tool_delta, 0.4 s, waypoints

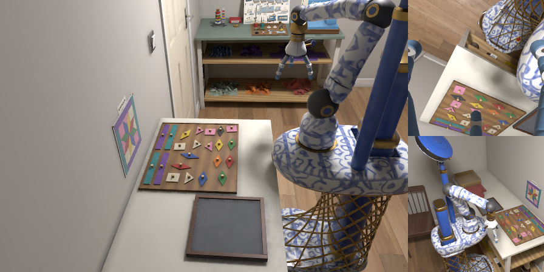R 368 635 1332, 0 100 0, -9 0 -100, 142, tips 0 -81 147, 70 40 147, -70 40 147. Base. Camera 1717, -3 59 81, 100 5 0

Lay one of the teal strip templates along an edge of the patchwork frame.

R453511517500500501472t500515500i484491500m516491500 B500500500
